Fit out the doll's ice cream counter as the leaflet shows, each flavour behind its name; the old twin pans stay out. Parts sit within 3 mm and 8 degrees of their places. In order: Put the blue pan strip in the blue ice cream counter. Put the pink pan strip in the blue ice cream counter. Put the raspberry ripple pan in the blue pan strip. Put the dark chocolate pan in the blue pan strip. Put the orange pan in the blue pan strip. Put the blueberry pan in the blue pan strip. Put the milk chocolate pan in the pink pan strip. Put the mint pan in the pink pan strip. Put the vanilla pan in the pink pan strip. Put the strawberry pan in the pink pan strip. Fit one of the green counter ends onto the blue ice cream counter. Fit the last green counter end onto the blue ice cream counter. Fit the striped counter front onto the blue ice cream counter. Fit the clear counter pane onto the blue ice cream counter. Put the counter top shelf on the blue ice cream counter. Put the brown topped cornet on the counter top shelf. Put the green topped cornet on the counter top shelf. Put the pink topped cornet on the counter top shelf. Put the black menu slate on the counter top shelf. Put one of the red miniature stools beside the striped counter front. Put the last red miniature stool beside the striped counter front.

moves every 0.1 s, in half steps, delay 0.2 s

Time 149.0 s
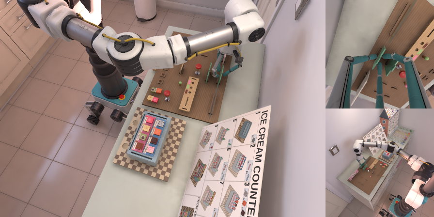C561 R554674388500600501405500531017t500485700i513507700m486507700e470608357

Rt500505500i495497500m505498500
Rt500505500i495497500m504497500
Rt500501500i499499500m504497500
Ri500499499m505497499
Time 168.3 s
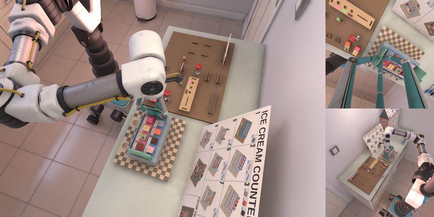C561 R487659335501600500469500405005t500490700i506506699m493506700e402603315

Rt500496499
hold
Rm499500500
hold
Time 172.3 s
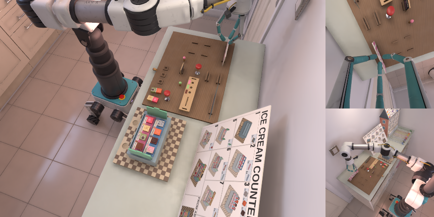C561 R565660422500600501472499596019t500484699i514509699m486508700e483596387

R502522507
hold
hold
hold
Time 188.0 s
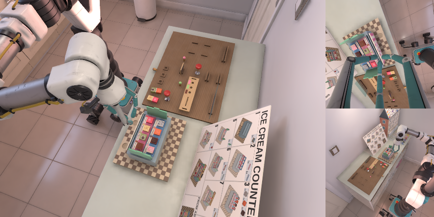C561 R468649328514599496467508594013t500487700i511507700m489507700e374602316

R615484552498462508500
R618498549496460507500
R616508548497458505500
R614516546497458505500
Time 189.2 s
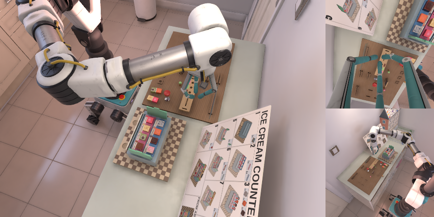C561 R528656351501600500411501547013t500487700i511507700m489507700e442597330

R577562531500478500500
R547556519500486500500
R522542509499492498500
R505522505499496498500
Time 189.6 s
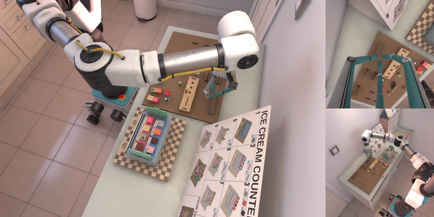C561 R543667356499600500406499533013t500487700i511507700m489507700e456601340

R499508504
hold
hold
hold
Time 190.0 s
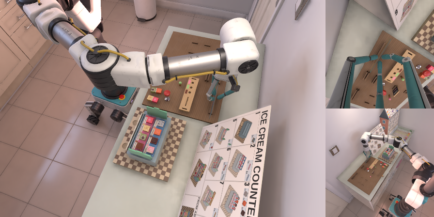C561 R544670357500600500405500531013t500487700i511507700m489507700e456603341

R498504501t500498500i502501500m498501500
R497512503t500494500i506503500m494503500
R497522503
R497526503
R498524501
R500518502
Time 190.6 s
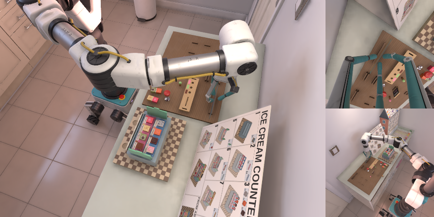C561 R544673357500600500405500531025t500481700i517509700m484509700e456604340

R499510504
hold
hold
hold
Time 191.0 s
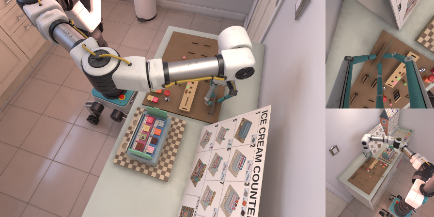C561 R544676357500600500405500531026t500481700i517510700m483510700e456606340

Rt500504500i497498500m503498500
Rt500506500i495497500m505497500
Rt500506500
Rt500506500i495497500m505497500
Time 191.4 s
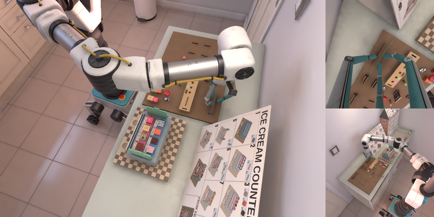C561 R544676357500600500405500531020t500485700i515508700m486508700e456606340

Rt500506500i495497500m505497500
Rt500506500i495497500m505497500
Rt500506500i495497500m505497500
Rt500501499i499499499m505497499
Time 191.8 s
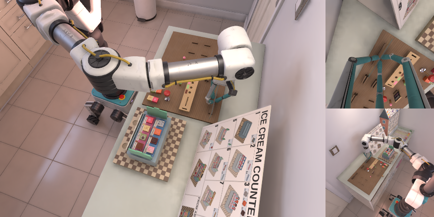C561 R544676357500600500405500531007t500491700i509505700m491505700e456606340

Rm505496499
Rt500507498i495496498m504497498
Rt500512497i489494496m508494496
Rm508494496
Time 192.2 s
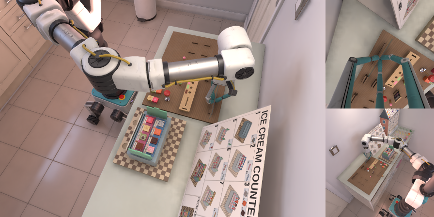C561 R544676357500600500405500531004t500491700i508505699m495504700e456606340

Ri492493497m509493496
Rm507493496
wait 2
R498486501
R498472501
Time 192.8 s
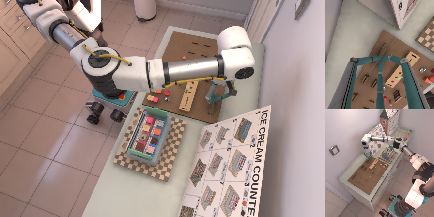C561 R544676357500600500405500531001t500493700i505505699m495505699e456606340

R496454501
R488440499
R464422485
R437410473
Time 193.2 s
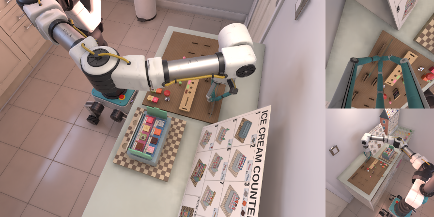C561 R543671356500600500405500531001t500493700i505505699m495505699e455603340

R407410457
R389416449
R380424443498500501500
R376430442498502501500
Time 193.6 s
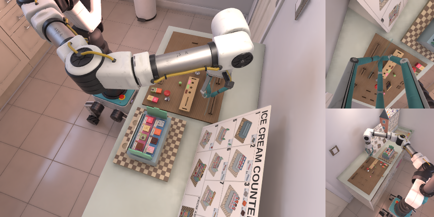C561 R532657351501600500405501531001t500493700i505505699m495505699e443597331

R374436443
R372440443
R370446440498500501500
R366452439e379494465
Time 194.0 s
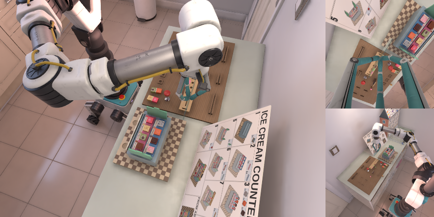C561 R510645340501600498405501532001t500493700i505505699m495505699e423594321

R364466439e373502472
R366484439500502502500e371510480
R382514445
R403544456
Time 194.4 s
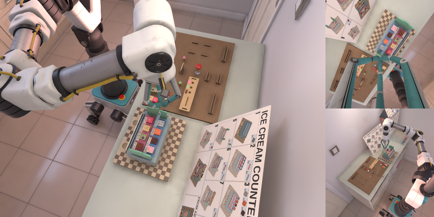C561 R487638329501600497405502532001t500493700i505505699m495505699e400594316

R437574473498500501500
R464590485
R484580496
R494558501
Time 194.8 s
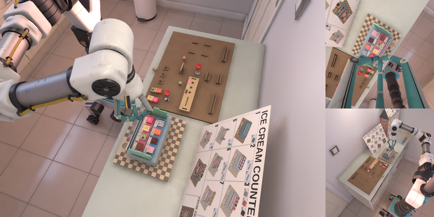C561 R472644321501600497406502533001t500493700i505505699m495505699e387598315

R497530503
hold
hold
hold
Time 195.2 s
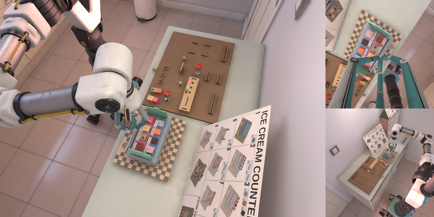C561 R470656320500600496406502533001t500493700i505505699m495505699e383601315

hold
R499500504497500497500
R497500505493498494500
R497502505493498494500
R497502503
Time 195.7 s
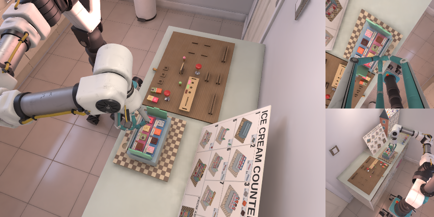C561 R470657321501600495406503533001t500493700i505505699m495505699e382602315

R500504502
R500504502
R500504502
R499502504
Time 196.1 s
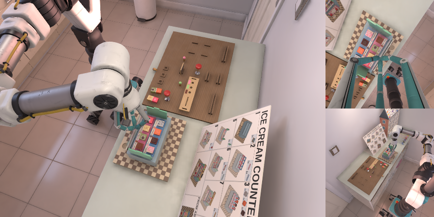C561 R470658321503600493405505532001t500493700i505505699m495505699e381602315

hold
R501500506
R500498508
R500498508
